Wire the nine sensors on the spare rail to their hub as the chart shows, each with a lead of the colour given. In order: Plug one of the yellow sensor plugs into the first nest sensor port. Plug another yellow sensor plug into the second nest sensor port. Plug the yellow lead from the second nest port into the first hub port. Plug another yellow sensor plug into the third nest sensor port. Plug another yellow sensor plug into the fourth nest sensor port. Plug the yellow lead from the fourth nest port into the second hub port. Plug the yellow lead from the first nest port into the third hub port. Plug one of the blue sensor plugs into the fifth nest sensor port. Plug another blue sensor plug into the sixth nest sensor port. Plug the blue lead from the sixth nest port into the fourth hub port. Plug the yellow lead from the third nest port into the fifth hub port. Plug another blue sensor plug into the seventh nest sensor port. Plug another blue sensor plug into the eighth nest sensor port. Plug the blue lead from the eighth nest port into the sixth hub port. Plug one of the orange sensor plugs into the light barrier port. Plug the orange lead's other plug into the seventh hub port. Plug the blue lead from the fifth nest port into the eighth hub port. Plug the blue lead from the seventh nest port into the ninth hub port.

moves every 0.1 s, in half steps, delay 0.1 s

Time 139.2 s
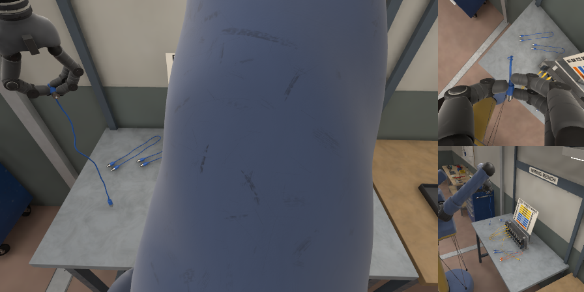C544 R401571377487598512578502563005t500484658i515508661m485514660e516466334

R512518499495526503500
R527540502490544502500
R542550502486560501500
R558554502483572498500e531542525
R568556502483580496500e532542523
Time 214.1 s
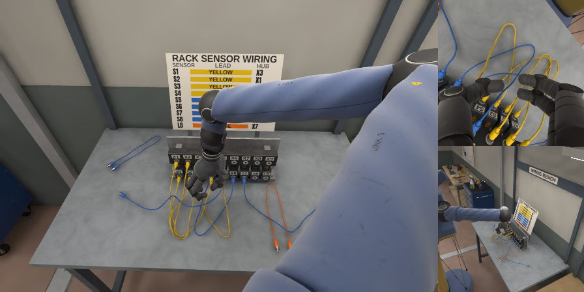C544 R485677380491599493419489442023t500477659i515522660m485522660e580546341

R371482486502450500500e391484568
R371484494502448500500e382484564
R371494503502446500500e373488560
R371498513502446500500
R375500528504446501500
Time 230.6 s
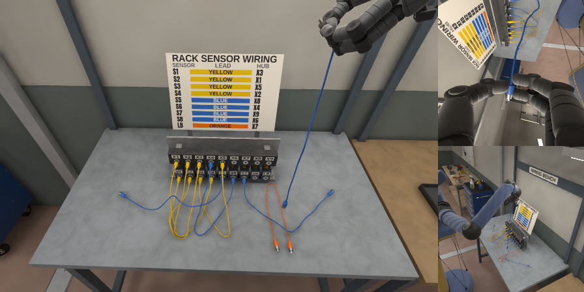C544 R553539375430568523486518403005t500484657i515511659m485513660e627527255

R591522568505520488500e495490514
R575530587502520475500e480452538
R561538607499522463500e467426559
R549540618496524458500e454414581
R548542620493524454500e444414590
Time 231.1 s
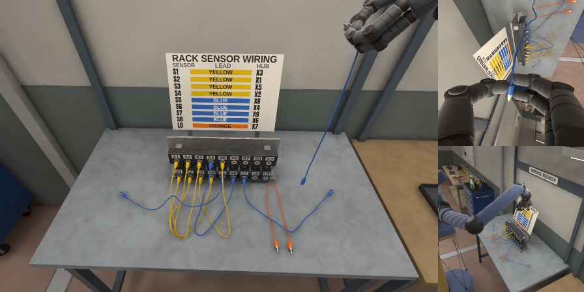C544 R575548398448578535473524407005t500485657i515511659m485513660e624520262

R544538613493522456500e438420591
R539532600496522460500
R530526581495522464500
R525522568497522470500
R524518566500520475500
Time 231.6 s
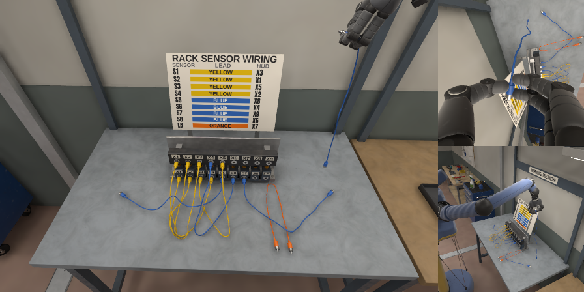C544 R588559425482592535464528411005t500485657i515511659m485513660e609501285

R524518564503520479500
R524516564506520484500e465492552
R522518556507518488500
R516526539507516494500
R506530523505512497500e504532524
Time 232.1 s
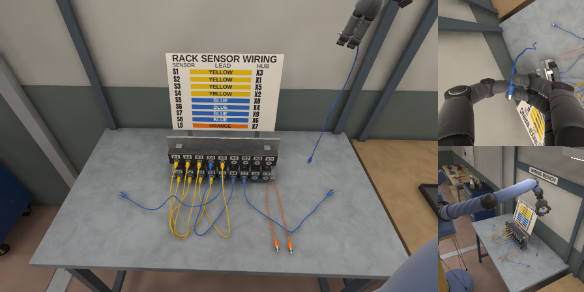C544 R596565442501592539453535419005t500485657i515511659m485513660e599497298

R500518508504508499500
R496504501
hold
hold
hold
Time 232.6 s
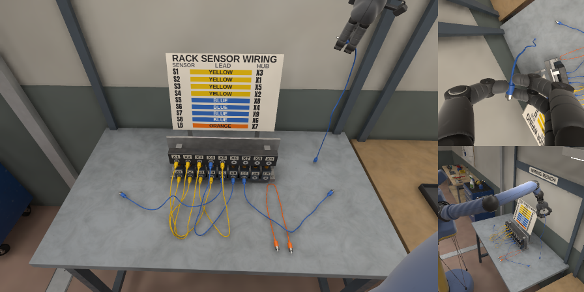C544 R597569444503591541449536422005t500485657i515511659m485513660e600501300

hold
R498496499
R496494499
R495494497
hold
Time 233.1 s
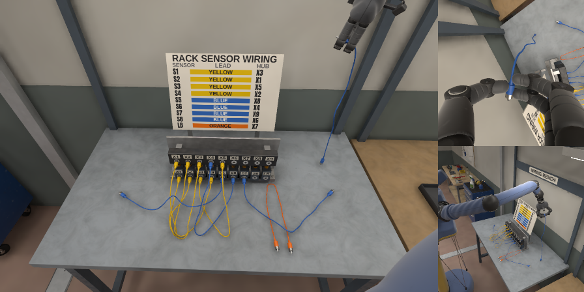C544 R597569445503591541449536422005t500485657i515511659m485513660e600501300

hold
hold
R489530453494510508500
R478562411486522518500
R475578391483526523500
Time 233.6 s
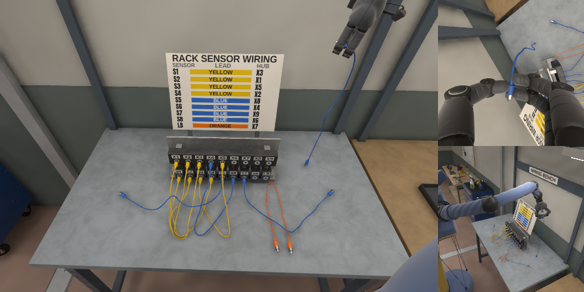C544 R596574438501593538444532423005t500485657i515511659m485513660e602502298

R473582391483524525500e551556448
R472586392484524527500e552564444
R470584392486522528500e555574437
R470582392487522530500e556584427
R472584392489522531500e554590419
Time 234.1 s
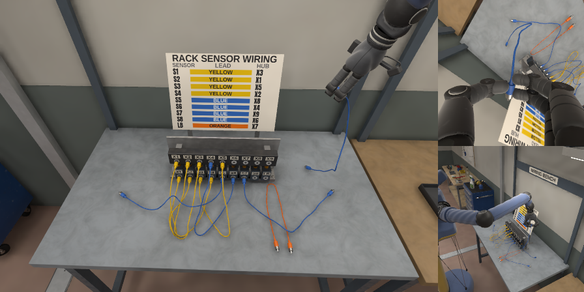C544 R589596410487595527424508436005t500485657i515511659m485513660e617519282

R472584392489522531500
R472586392487522530500
R471586396484522527500
R468592401478522520500
R457598424473520507500
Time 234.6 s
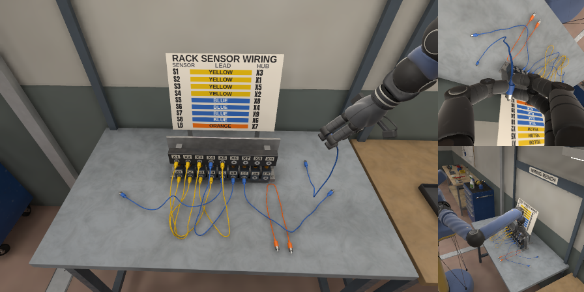C544 R582620382469593521413481454005t500485657i515511659m485513660e630543259

R445604452469518493500e491486539
R433602485471516484500e476456586
R426598508475514481500e462450616
R422600519480512484500e453456627
R419602524485512487500e448480626
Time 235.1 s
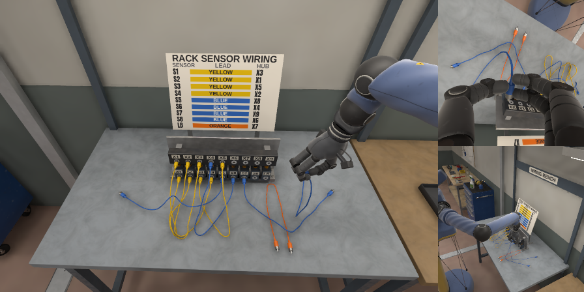C544 R566649376480598502405481474005t500485657i515511659m485513660e626539273

R419602524489514497500e454506608
R419602524493514506500e460526590
R422602525497514511500e467540574
R422602527499514515500e469552565
R435592538499512515500
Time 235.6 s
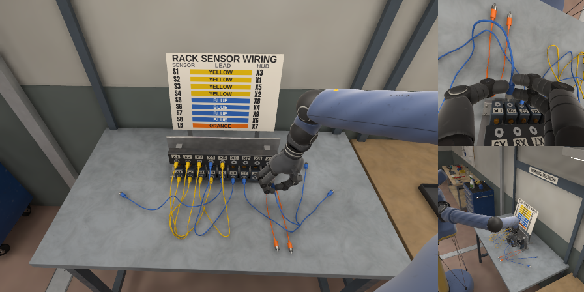C544 R544677383478597494403478488005t500485657i515511659m485513660e613540302

R454578548501510512500
R472562556e474556545
R487546557503504503500e483566533
R496530550e489564521
R503522538
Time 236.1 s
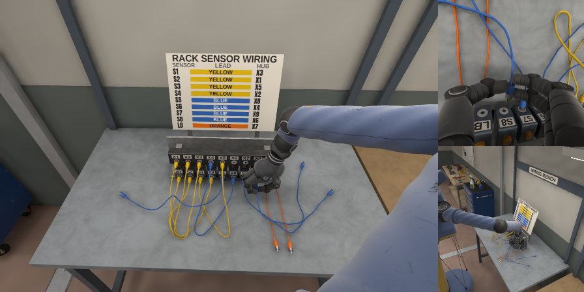C544 R535696397471596494404471494005t500485657i515511659m485513660e604554317

R502508524t500511495i500490496m500489495
Rt500509496i500492497m500491496
Ri500492496
Rt500510495i500491495m500490495
hold
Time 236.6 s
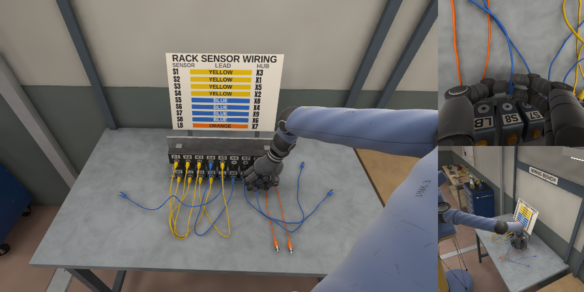C544 R535699401471596495405471494005t500485658i515511660m485513660e602559320

hold
hold
hold
R500496498
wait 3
R498498500502502501500
